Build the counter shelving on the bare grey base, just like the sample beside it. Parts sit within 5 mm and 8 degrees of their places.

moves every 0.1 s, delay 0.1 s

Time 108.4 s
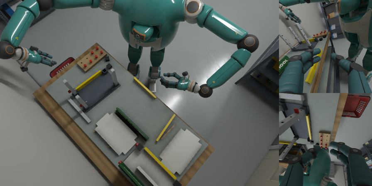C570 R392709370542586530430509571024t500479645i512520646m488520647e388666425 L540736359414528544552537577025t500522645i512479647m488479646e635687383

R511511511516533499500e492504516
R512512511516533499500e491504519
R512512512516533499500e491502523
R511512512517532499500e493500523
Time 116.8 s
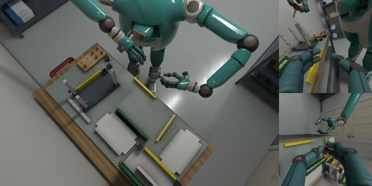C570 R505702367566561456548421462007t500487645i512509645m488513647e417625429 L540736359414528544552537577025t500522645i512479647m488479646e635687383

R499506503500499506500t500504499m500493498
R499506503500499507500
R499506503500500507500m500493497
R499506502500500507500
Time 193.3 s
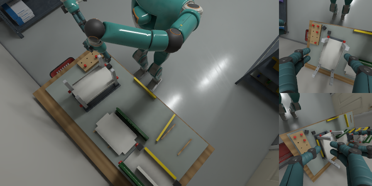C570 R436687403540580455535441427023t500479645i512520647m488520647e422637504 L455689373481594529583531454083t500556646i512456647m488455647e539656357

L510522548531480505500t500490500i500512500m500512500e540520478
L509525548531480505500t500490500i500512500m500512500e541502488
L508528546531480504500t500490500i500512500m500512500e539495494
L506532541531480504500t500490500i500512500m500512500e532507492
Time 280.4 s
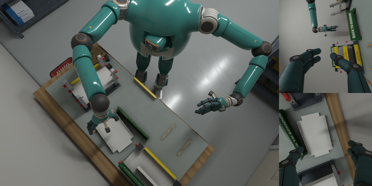C570 R458722286483596478415474454117t500433646i512566647m488567647e441672368 L579718307408477469488594467024t500521646i512480647m488480647e666708388

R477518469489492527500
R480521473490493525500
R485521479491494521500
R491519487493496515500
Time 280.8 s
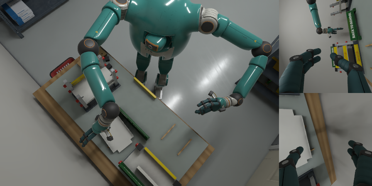C570 R449730274453580462436440453119t500431646i512568647m488568647e447676365 L579718307408477469488594467024t500521646i512480647m488480647e666708388

R495515494496497509500
R498508498
R500503499499499501500
hold
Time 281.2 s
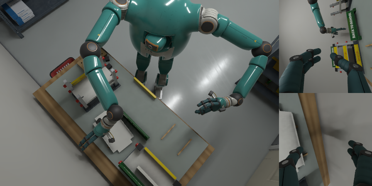C570 R447734272448574458442433453119t500431646i512568647m488568647e448679364 L579718307408477469488594467024t500521646i512480647m488480647e666708388

hold
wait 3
R500504501
R501509501
R501514501500501499500
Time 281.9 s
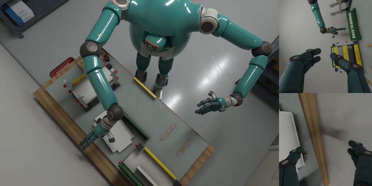C570 R447735272448574458442433453119t500431646i512568647m488568647e447680364 L579718307408477469488594467024t500521646i512480647m488480647e666708388

R501516500
R500516500
R500513500
R500510501
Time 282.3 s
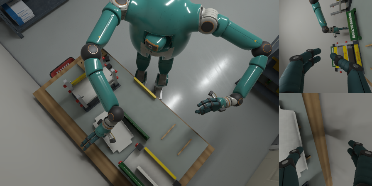C570 R448742272448575458441433454119t500431646i512568647m488568647e448683364 L579718307408477469488594467024t500521646i512480647m488480647e666708388

R500508500
R499504498
R497501497
R495500496
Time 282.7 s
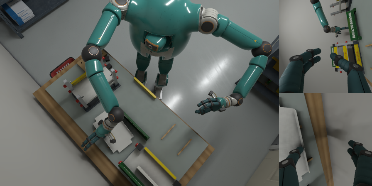C570 R447744272448575458441434454120t500431646i512568647m488568647e448684363 L579718307408477469488594467024t500521646i512480647m488480647e666708388

R493500495
R493500495
R494500495
R497498497t500504501
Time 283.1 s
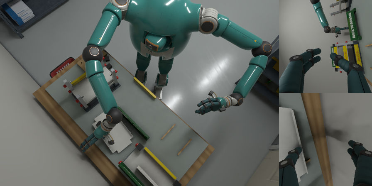C570 R445744270449575458441434454123t500428645i512568647m488568647e449685363 L579718307408477469488594467024t500521646i512480647m488480647e666708388

R499495500
R499491501t500505501
R499487500
R500485500t500501500
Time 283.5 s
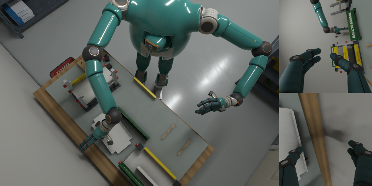C570 R445741270448575458441434454119t500432646i512568647m488568647e449683363 L579718307408477469488594467024t500521646i512480647m488480647e666708388

R501484500t500499500
R501487500t500498500
R500489500
hold
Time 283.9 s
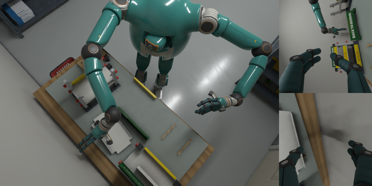C570 R445735270448575458441433454119t500431646i512568647m488568647e448680364 L579718307408477469488594467024t500521646i512480647m488480647e666708388

hold
R500500500
hold
hold
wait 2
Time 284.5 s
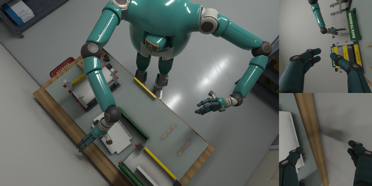C570 R445734270448575458441433454120t500431646i512568647m488568647e448680364 L579718307408477469488594467024t500521646i512480647m488480647e666708388

R505496504503500496500t500492498i500509498m500509498
R511493509507500492500t500484493i500517493m500517493
R519497516511500486500t500486494
R526506522514499481500
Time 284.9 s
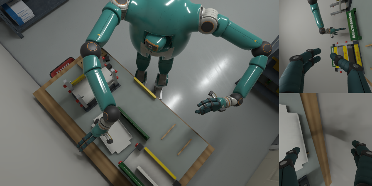C570 R450733274458584465434446448126t500418641i512581642m488581642e448678364 L579718307408477469488594467024t500521646i512480647m488480647e666708388

R529515524517499479500t500496498
R528521523518500478500
R524524520517500480500
R518522515514500483500
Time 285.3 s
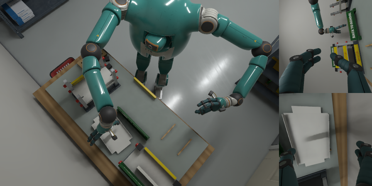C570 R462741284487598488423483438126t500414639i512584640m488584640e449683363 L579718307408477469488594467024t500521646i512480647m488480647e666708388

R512520509510500487500
R506516505506500492500
R502508502503500496500
hold
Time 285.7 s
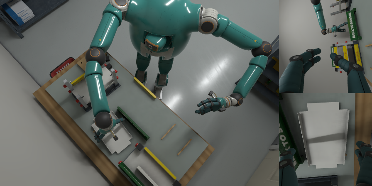C570 R466748287501600499422500437126t500414639i512584640m488584640e452688362 L579718307408477469488594467024t500521646i512480647m488480647e666708388

R500500500
R500501500
hold
hold
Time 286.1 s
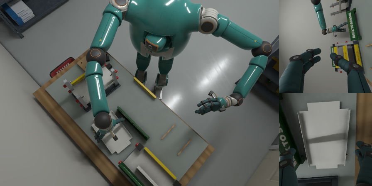C570 R466748287501600499422500437126t500414639i512584640m488584640e452688362 L579718307408477469488594467024t500521646i512480647m488480647e666708388

hold
R500504500
R501509500
R501514499
R500515499
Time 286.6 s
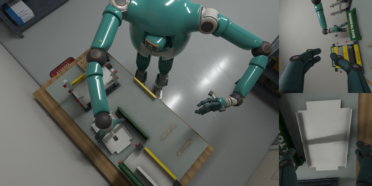C570 R466751287501600499422500437126t500414639i512584640m488584640e453690362 L579718307408477469488594467024t500521646i512480647m488480647e666708388

R500515500
R500513500
R500510500
R500507500
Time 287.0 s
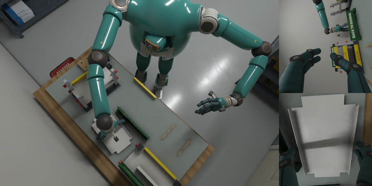C570 R466757287501600499422500437126t500414639i512584640m488584640e453693362 L579718307408477469488594467024t500521646i512480647m488480647e666708388

hold
hold
hold
Rt500508505i500493505m500492505
Rt500512507i500490507m500489507
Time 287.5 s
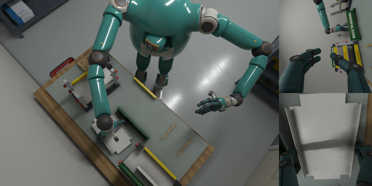C570 R466758287501600499422500437126t500416640i512583641m488583641e453694362 L579718307408477469488594467024t500521646i512480647m488480647e666708388

Rt500511506i500489506m500488506
Rt500503501i500498500m500499500
R500501500t500509503i500492502m500492502
Rt500521506i500484505m500483505
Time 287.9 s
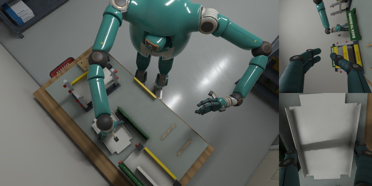C570 R466758287501600499422500437126t500422643i512577644m488577644e454694362 L579718307408477469488594467024t500521646i512480647m488480647e666708388

Rt500527508i500478507m500477507
hold
Rt500528507i500477507m500477507
hold
Rt500527507i500479506m500479506
R500499500t500528508i500478507m500477507
R500492500
R500486500
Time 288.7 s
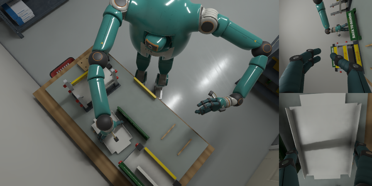C570 R466758287501600499422500437126t500422644i512576645m488576645e453693362 L579718307408477469488594467024t500521646i512480647m488480647e666708388

R500484499
R500488500
hold
R500498500
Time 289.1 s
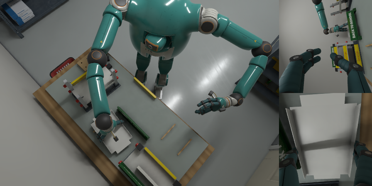C570 R466753287501600498422500437126t500422644i512576645m488576645e453691362 L579718307408477469488594467024t500521646i512480647m488480647e666708388

hold
hold
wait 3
R500491500
R500482501501501500500
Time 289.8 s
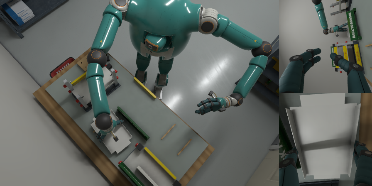C570 R466752287501600499422500437126t500422644i512576645m488576645e453690362 L579718307408477469488594467024t500521646i512480647m488480647e666708388

R500471503500506500500
R501466505500512500500
R501461508500515500500
R501460510500516500500
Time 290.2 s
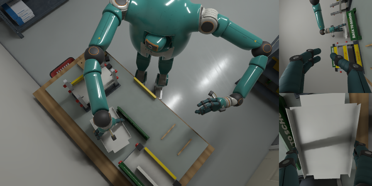C570 R467738289501600499414500450126t500422644i512576645m488576645e450682363 L579718307408477469488594467024t500521646i512480647m488480647e666708388

R500459512500517500500
R500460514501517499500
R499461516501516499500
R498462518500516500500
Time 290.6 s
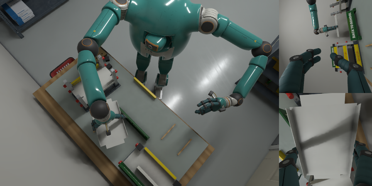C570 R466721295501600499404501473126t500422644i512576645m488576645e444673367 L579718307408477469488594467024t500521646i512480647m488480647e666708388

R496464520500517500500
R495465522500517500500
R493467525501517500500
R492469527501517499500
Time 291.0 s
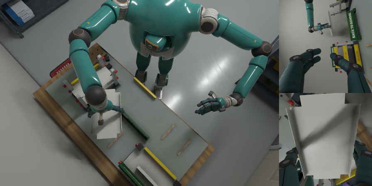C570 R464706305501600498400501498126t500422644i512576645m488576645e436665373 L579718307408477469488594467024t500521646i512480647m488480647e666708388

R489474529500517499500
R486477532500516500500
R485481533501516500500
R484484534501517500500e476489528
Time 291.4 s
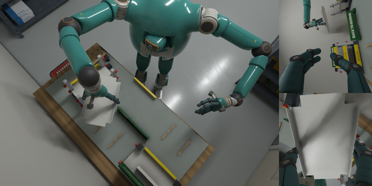C570 R459696318501600498403501523126t500422644i512576645m488576645e426660383 L579718307408477469488594467024t500521646i512480647m488480647e666708388

R482490535500517500500
R481494535500516500500
R479500535501516500500
R479504534501517500500
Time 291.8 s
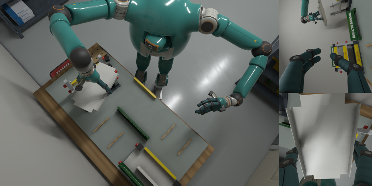C570 R450694334500600498412501547126t500422644i512576645m488576645e415658397 L579718307408477469488594467024t500521646i512480647m488480647e666708388

R479508533501517500500
R480511532501516501500
R482515527501515501500
R487517520500512500500
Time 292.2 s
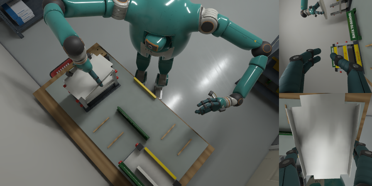C570 R442699347499600499426500567126t500422644i512576645m488576645e406660411 L579718307408477469488594467024t500521646i512480647m488480647e666708388

R492515512500509500500
R496511505500506500500
R498506502500503500500t500530507i500480506
hold
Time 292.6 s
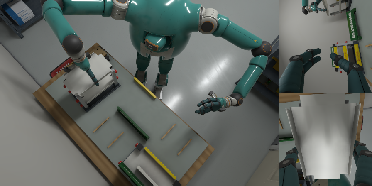C570 R439704350499600498433501574126t500422644i512576645m488576645e404662415 L579718307408477469488594467024t500521646i512480647m488480647e666708388

hold
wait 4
R500500500
R500502499
R500504499
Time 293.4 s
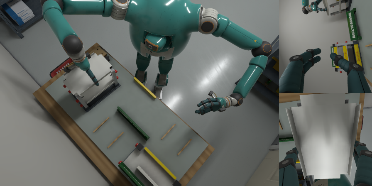C570 R439705350499600498433501574126t500423644i512577645m488576645e404662415 L579718307408477469488594467024t500521646i512480647m488480647e666708388

R500504500
R500504500
R500504500500501499500
R500505500
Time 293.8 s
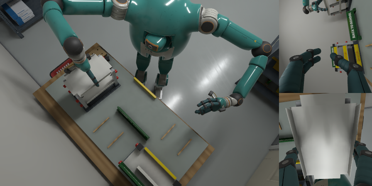C570 R439707350499600498433501574126t500423644i512577645m488576645e403662415 L579718307408477469488594467024t500521646i512480647m488480647e666708388

R500505500
R500504500
R500504500
R500504500
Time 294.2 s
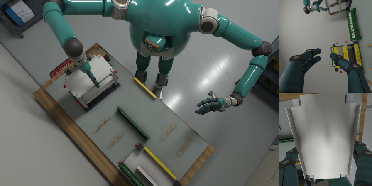C570 R439709350500600499433501575126t500423644i512577645m488576645e403663416 L579718307408477469488594467024t500521646i512480647m488480647e666708388

R500505500
R500505500
R500504500
R500504500
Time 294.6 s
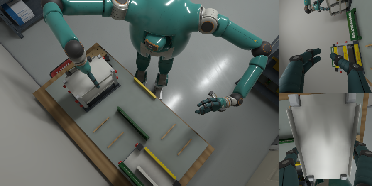C570 R439712350500600498433501575126t500423644i512577645m488576645e403664416 L579718307408477469488594467024t500521646i512480647m488480647e666708388

R500505500
R500505500
R500504500
R501504500
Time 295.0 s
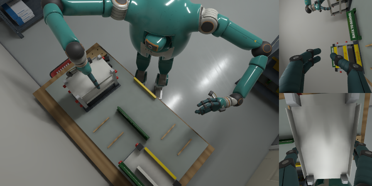C570 R439714350500600499433501575126t500423644i512577645m488576645e402665416 L579718307408477469488594467024t500521646i512480647m488480647e666708388

R501504500e500497502
R500505500
R500504500
R500503500
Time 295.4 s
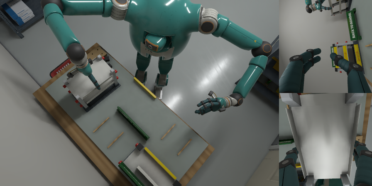C570 R439717350500600499433501575126t500423644i512577645m488576645e403664416 L579718307408477469488594467024t500521646i512480647m488480647e666708388

hold
hold
hold
hold
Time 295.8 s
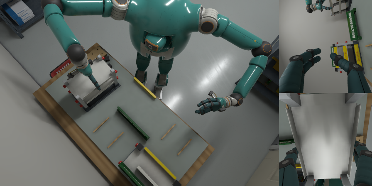C570 R439718350500600498433501575126t500423644i512577645m488576645e402664416 L579718307408477469488594467024t500521646i512480647m488480647e666708388

hold
R500500500t500514505i500490504m500488504
Rt500501500i500500501m500500501
Rt500499500i500501499m500501499
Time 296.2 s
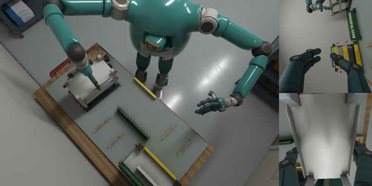C570 R439718350500600498433501575126t500422643i512578645m488578644e402664416 L579718307408477469488594467024t500521646i512480647m488480647e666708388

Rt500498499i500502498m500502498
Rt500497499i500503498m500503498
R500499501t500492495i500507495m500507495
R500495501t500494497i500505497m500506497
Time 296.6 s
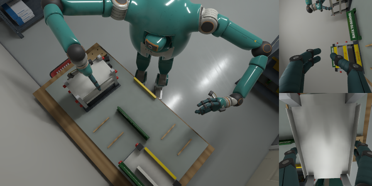C570 R439717350500600498433501575126t500417641i512582642m488582642e402664416 L579718307408477469488594467024t500521646i512480647m488480647e666708388

R500490500t500498498i500502499m500502499
R500482500t500501500
R500478500
R500484500
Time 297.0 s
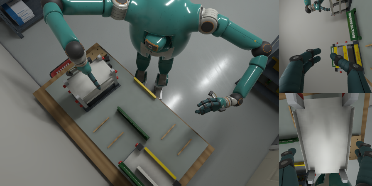C570 R439711350500600498433501575126t500415639i512584641m488584641e403663416 L579718307408477469488594467024t500521646i512480647m488480647e666708388

hold
hold
hold
R504491496499496500500t500508505i500491505m500492505
R510482491497491500500t500511506i500487506m500488506
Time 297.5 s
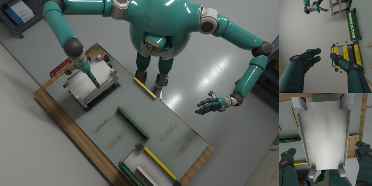C570 R439709350500600498433501574126t500415640i512583641m488584641e404662415 L579718307408477469488594467024t500521646i512480647m488480647e666708388

R522481481495483500500t500511505i500488505m500488505
R532487472494476501500t500509502i500490502m500489502
R539494465493472501500t500506501i500487501m500488501
R541501463492470500500t500504500i500488500m500488500e518499468
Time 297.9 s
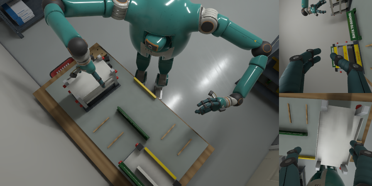C570 R450702340501600491415505552122t500429646i512568647m488568647e409661404 L579718307408477469488594467024t500521646i512480647m488480647e666708388

R541510463492470500500t500505500i500489500m500489500
R539516464492471500500t500510500i500490500m500489500
R538523465492471500500t500510500i500489500m500488500
R536527467492471500500t500509500i500489500m500489500
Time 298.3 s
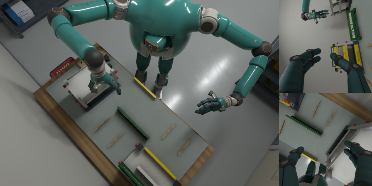C570 R468707324507598481401508509099t500438646i512554647m488554647e417664390 L579718307408477469488594467024t500521646i512480647m488480647e666708388

R535530469492470500500t500508500i500489500m500489500
R534534470492470500500t500508500i500489500m500488500
R531537471492471500500t500509500i500488500m500488500
R529539473492471500500t500510500i500488500m500488500
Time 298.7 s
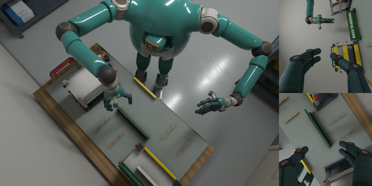C570 R483721310516596475407506464075t500448646i512540647m488540647e425674379 L579718307408477469488594467024t500521646i512480647m488480647e666708388

R524537477492473500500t500510500i500488500m500488500
R518533483493478500500t500510500i500487500m500488500
R512527489496485500500t500510500i500487500m500487500e507515493
R507520494498491500500t500512500i500494500m500494500e505509496
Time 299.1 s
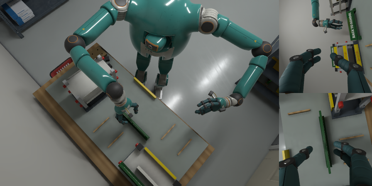C570 R493736301525593473426501433048t500460646i512525647m488525647e430684373 L579718307408477469488594467024t500521646i512480647m488480647e666708388

R503509497t500512500i500495500m500495500
Rt500513500
Rt500504499i500498499
Rt500507498i500493498m500493498
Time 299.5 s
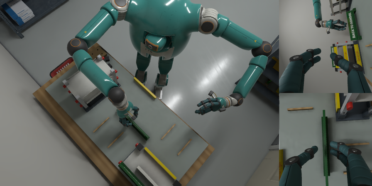C570 R494739300526593474429500429027t500475646i512519647m488519647e430685372 L579718307408477469488594467024t500521646i512480647m488480647e666708388

Rt500505500i500499500m500499500
R500500500t500506499i500497499m500496499
Rt500511496i500493497m500493497
Rt500501500i500502500m500502500
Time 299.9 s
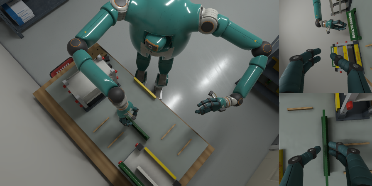C570 R494739300526593474429500429017t500481645i512515646m488515646e430685372 L579718307408477469488594467024t500521646i512480647m488480647e666708388

hold
hold
R501504500t500498501
R501509499499500499500
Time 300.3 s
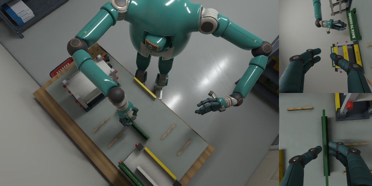C570 R494740300526593474429500429019t500481645i512517646m488517646e430685372 L579718307408477469488594467024t500521646i512480647m488480647e666708388

R502514499
R502515499
R502513499
R501512499
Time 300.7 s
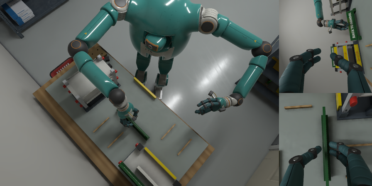C570 R495745299527592473429500429019t500481645i512517646m488517646e431688372 L579718307408477469488594467024t500521646i512480647m488480647e666708388

R501509499
R501507499
hold
hold
